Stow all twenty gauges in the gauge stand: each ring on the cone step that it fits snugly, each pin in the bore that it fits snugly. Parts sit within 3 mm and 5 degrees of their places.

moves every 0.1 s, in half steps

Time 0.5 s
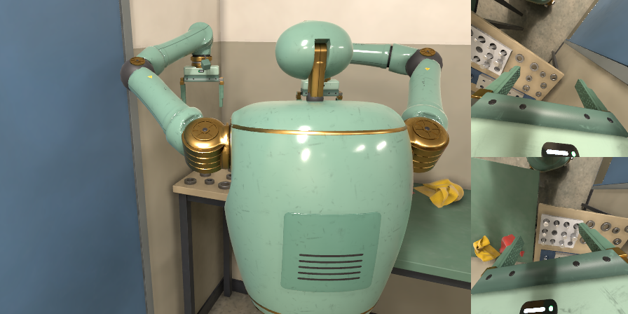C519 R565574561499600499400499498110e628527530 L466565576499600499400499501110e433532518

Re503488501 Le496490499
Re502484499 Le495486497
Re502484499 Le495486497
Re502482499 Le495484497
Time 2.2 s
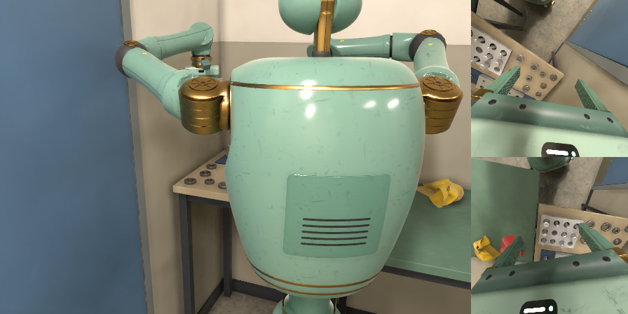C519 R565574561499600499400499498110e629516529 L466564575499600498400499501110e431522516

hold
R499498498
L504502499500502500500
L508510499500506500500
L513518500498510501500
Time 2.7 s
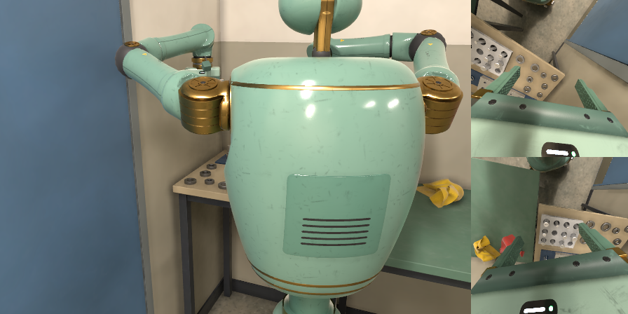C519 R565574561499600499400499498110e629516529 L468566576499600498400499504110e431523517

L516526499498514501500
L522532497498516501500e507528515
L527540498498520501500e507536516
L532546496497524499500e509542516
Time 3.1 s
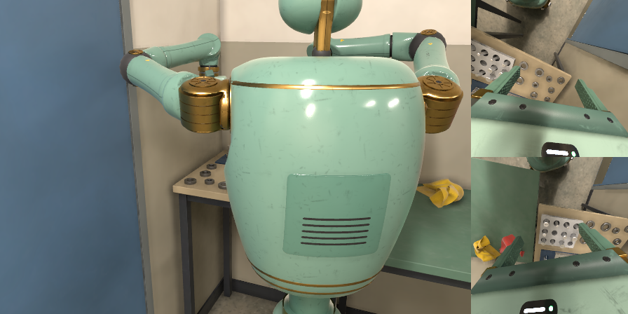C519 R565574561499600499400499498110e629515529 L473574576498600497402499518110e433528519

L537554492497528497500e513548519
L541558491497530497500e514550517
L546562487496534495500e515556514
L551568481498536492500e514566512
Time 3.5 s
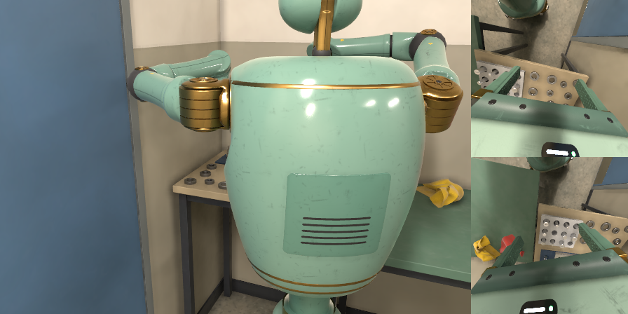C519 R565574561499600499400499498110e629515529 L483587575500600494409503541110e436539523

L552574479498536492500e518574511
L555574476499536490500e518580505
L557574469499536485500e518586496
L561576461499536484500e520592489
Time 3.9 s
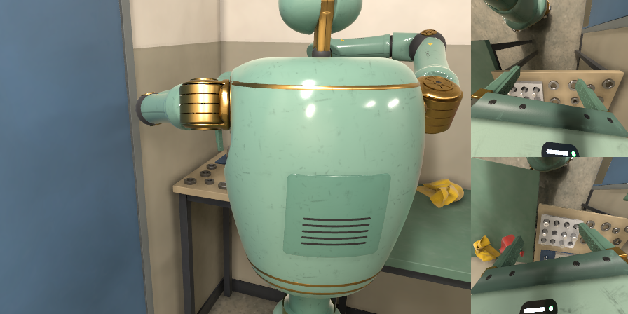C519 R565574561499600499400499498110e629516529 L495604570507599492424511565110e440556524

L560576459501536483500e522594482
L559574455502534480500e523598474
L556570452501530479500e522600463
L551568450503528476500e522600453
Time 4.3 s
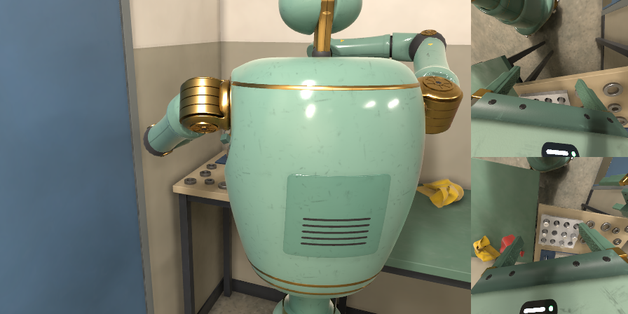C519 R565574561499600499400499498110e629516529 L509621561519597489445520581110e445577519

L546566447503524476500e524598439
L539564445505520477500e525594429
L532562443506516479500e524590419
L521562443506510479500e525584408
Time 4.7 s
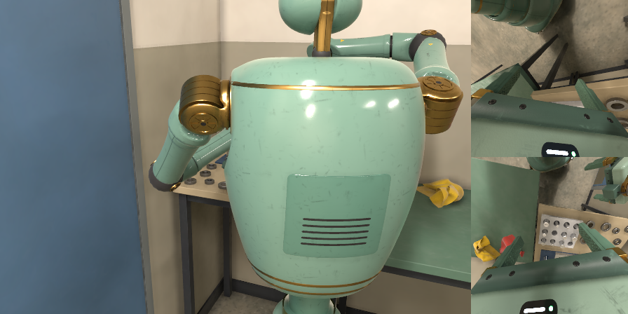C519 R565574561499600499400499498110e629516529 L517635550534593489461525589110e450598504

L512562441505504482500e526576399
L505564437504498486500e527566390
L500566435501490491500e530554385
L498568429498482494500e532544378
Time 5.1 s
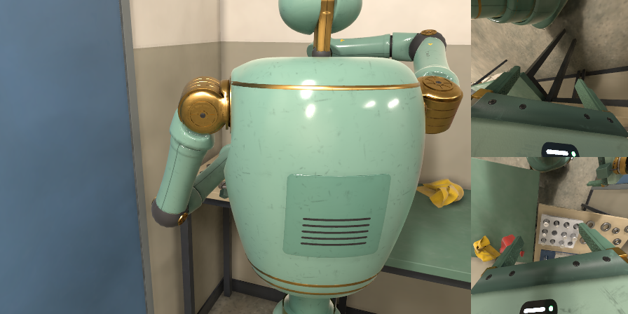C519 R565573561499600499400499498110e629516529 L518649536543590492460527588110e456612480

L496566423495472497500e533532376
L496564417490464503500e532520374
L495560413489458506500e535508375
L490556413488456508500e535496375
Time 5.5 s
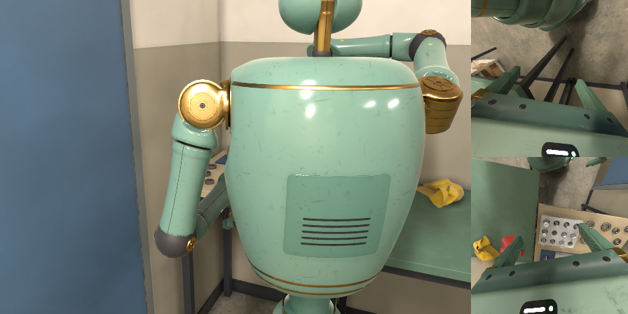C519 R565574561499600499400499498110e629516529 L516663517544590498437532571110e463617453

L484548413489456510500e536484379
L478542413489456512500e536474385
L471536413490458514500e534466392
L466530414490462516500e531460402
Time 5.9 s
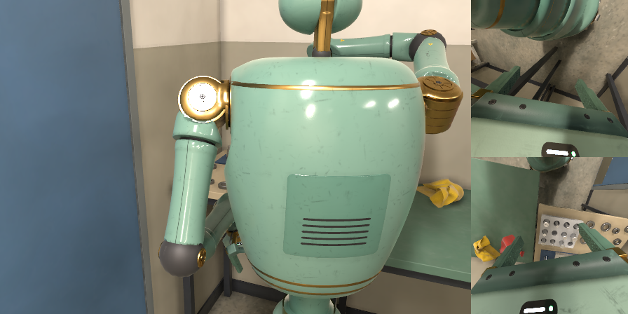C519 R565574561499600499400499498110e629516529 L509672497535594503415530544110e471612427

L461524414489464518500e530454410
L458516417492468520500e530450419
L457510421492472520500e528446426
L456506424492476520500e526448437
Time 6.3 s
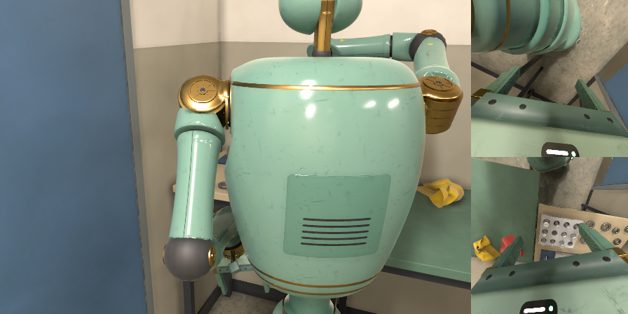C519 R565573561499600499400499498110e629516529 L500675478521598503404519521110e477601409

L458502430494478519500e524448444
L460498435494482519500e521452453
L462496443495486518500e519454460
L467494450497488516500
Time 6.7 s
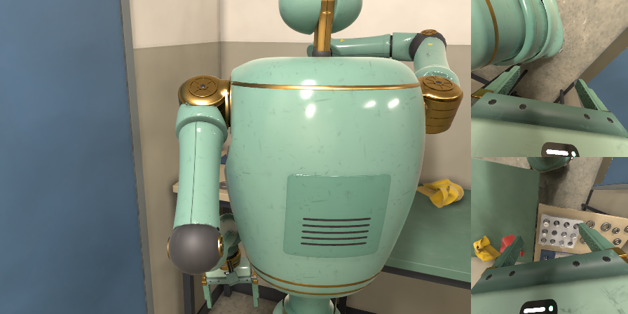C519 R565574561499600499400499498110e629516529 L491674464507600501401507508110e481590398

L474494458495490512500
L478494465495492510500
L481494475497494509500
L488496483
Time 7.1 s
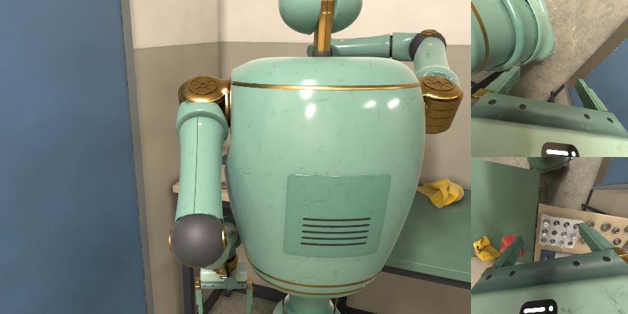C519 R565574561499600499400499498110e629516529 L486672457500600499400500502110e483584394

L495498491499498503500
hold
hold
R510498491
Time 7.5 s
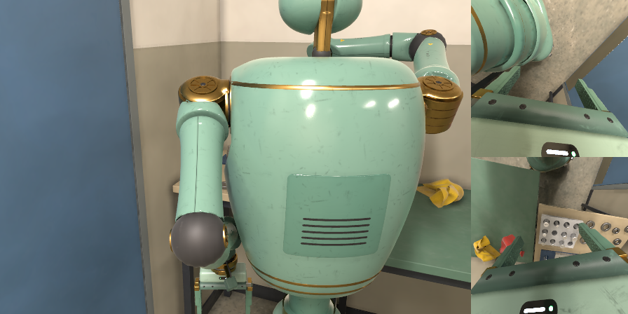C519 R565574561499600499400499498110e629516529 L486672457499600498400499502110e483583393

R521498481
R530500476
R532502475
R524500482
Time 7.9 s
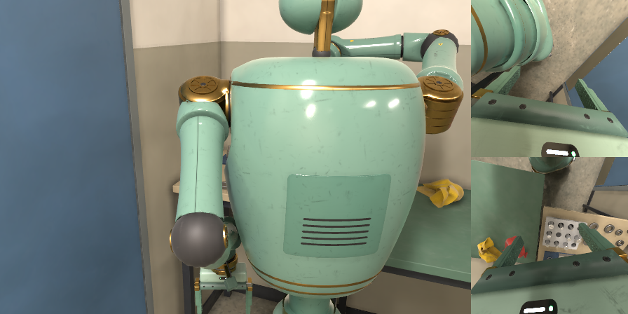C519 R571574556498600500400498498110e635516527 L486672457499600498400499502110e483583393

R511500490
R503500495
hold
hold
hold
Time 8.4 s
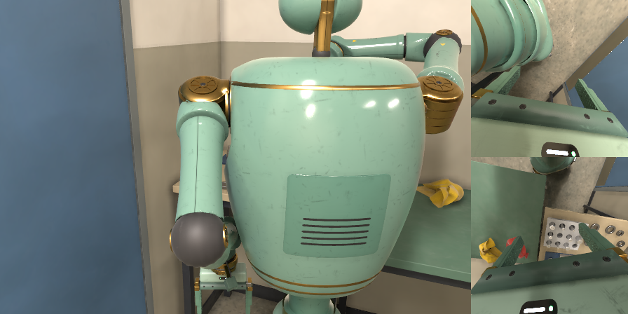C519 R572574555499600499400499498110e637516526 L486672457499600498400499502110e483583393

B502501501
B505503503
B508505504
B512508506
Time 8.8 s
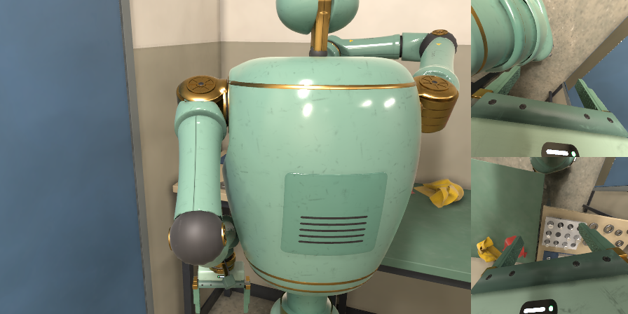C519 R570574558499600499400499497110e635516528 L484672459499600498400499501110e482583395

B515510508
B518512510
B522514512
B525515513
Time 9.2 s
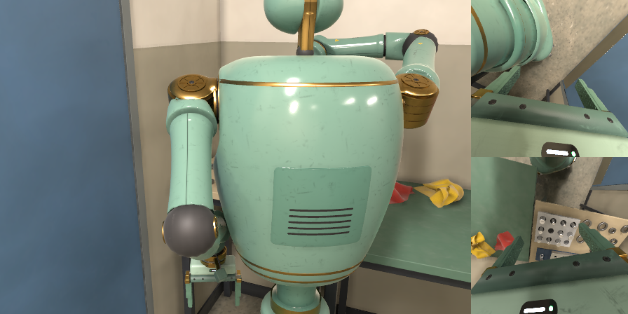C519 R560574567499600499400499494110e627516539 L478672465499600498400499498110e479583401

B527517514
B529519515
B531520516
B533521518
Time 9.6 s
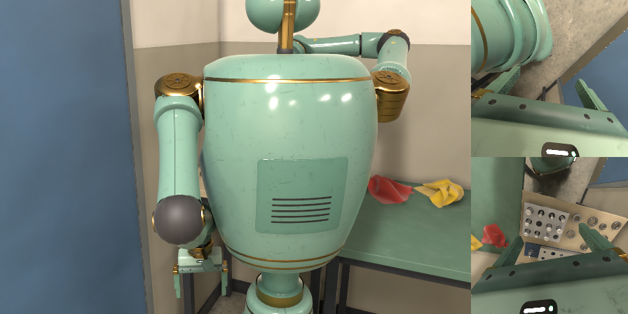C519 R546574581499600499401499489110e615516555 L469672475499600498400499493110e473583411

B534523519
B535524519
B536523519
B537523519
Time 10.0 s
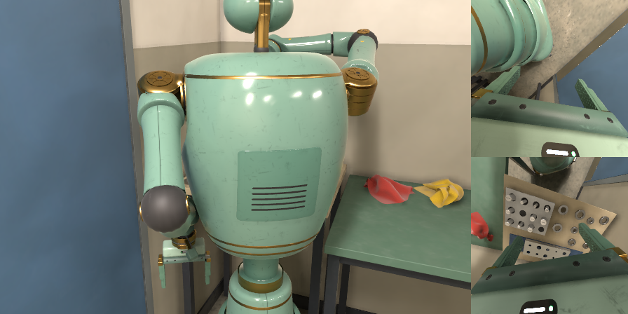C519 R528574596499600499401499483110e599516574 L457672486499600498401499487110e465583422

B537524520
B536524520
B536523519
B535523518
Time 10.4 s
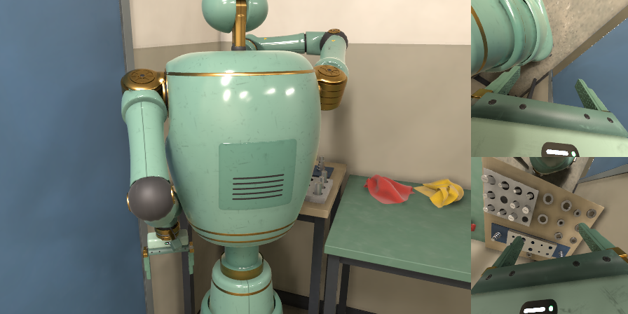C519 R509574611499600499403499478110e580516593 L444672497500600498402499481110e456583433

B533522517
B531520517
R501498497 B530519516
B528518515
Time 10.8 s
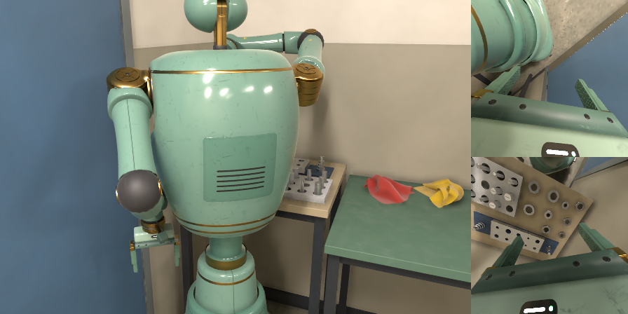C519 R492574622499600499404499473110e564516609 L433672505500600498403499476110e447583442

B525516513
B523515512
B520513511
B516510509
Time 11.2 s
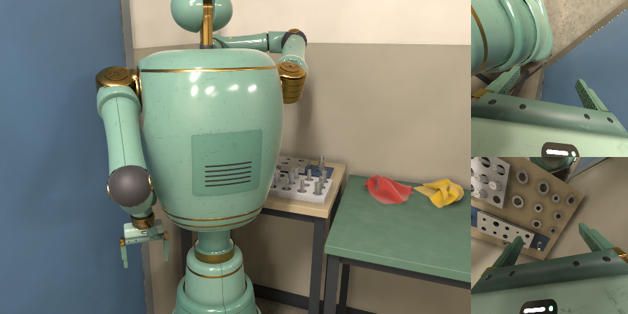C519 R479574630499600499405499469110e551515619 L425672511500600498404499473110e441583449

B513508507
B510506505
B506504503
hold
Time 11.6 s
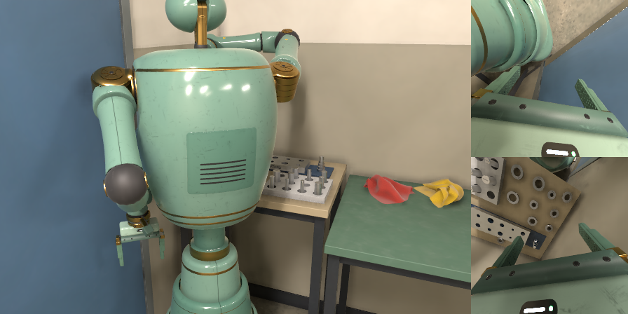C519 R475574633499600499405499468110e545515624 L422672513500600498404499472110e438583452

hold
hold
hold
hold
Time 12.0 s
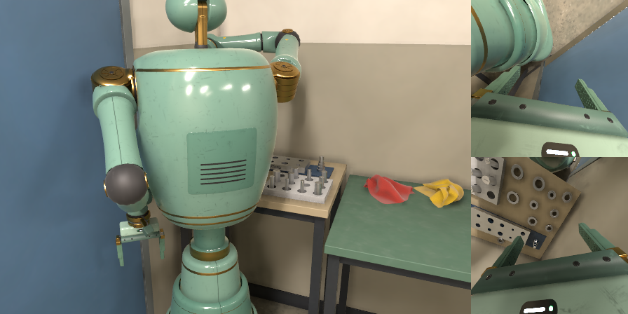C519 R475574632499600499405499468110e545516624 L422672513500600498404499472110e438583452

hold
hold
R503510495500500500460
R503522491
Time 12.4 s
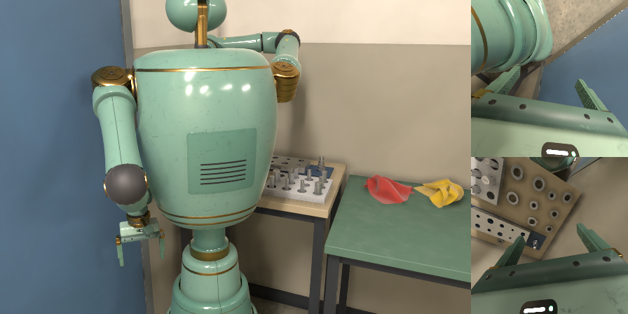C519 R475575632499600499405499468087e546516624 L422672513500600498404499472110e438583452

R509540482503500501500
R515556474
R518572471503500501500
R518584471504500501500
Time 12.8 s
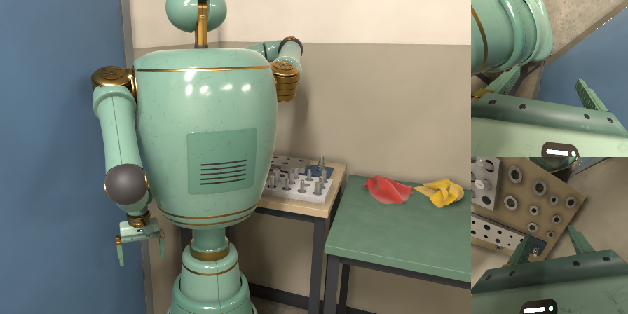C519 R478589626498600501405499468070e548522625 L422672513500600498404499472110e438583452

R516590472
R516594472503500501500
R519600473503500501500
R521606474505500503500
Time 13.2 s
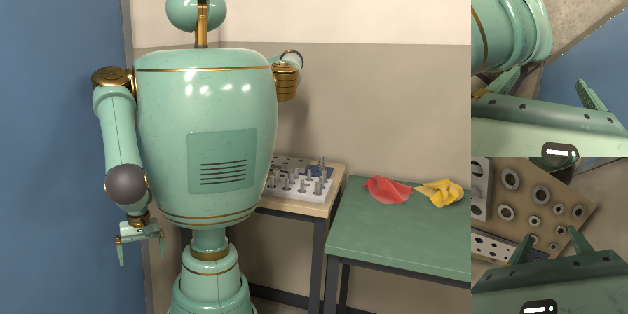C519 R482611621498600504405499468070e550533627 L422672513500600498404499472110e438583452

R520606472
R517602469503500501500
R515594470504500501500
R515582470
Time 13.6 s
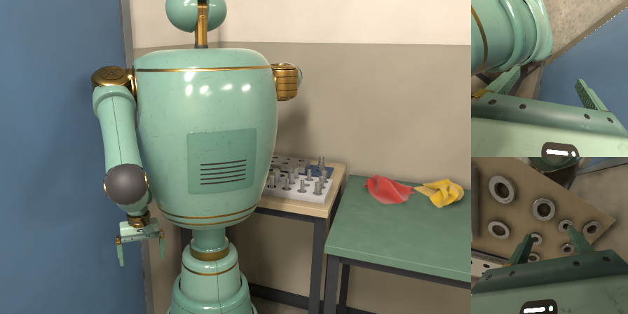C519 R486632614497600506405499468070e549547627 L422672513500600498404499472110e438583452

R516568472503500503500
R517556474503500503500
R514536479503500501500
R508520487
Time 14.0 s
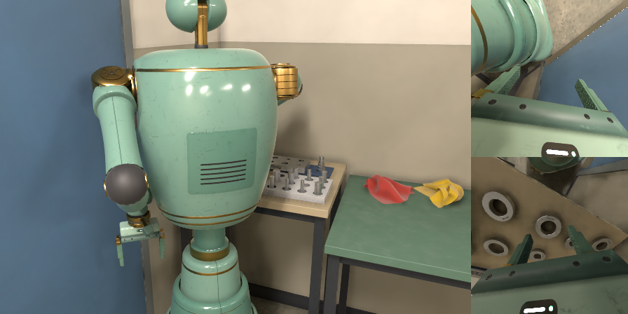C519 R489643609496600508405499468070e550555626 L422672513500600498404499472110e438583452

R504508494
hold
hold
hold
R498510501
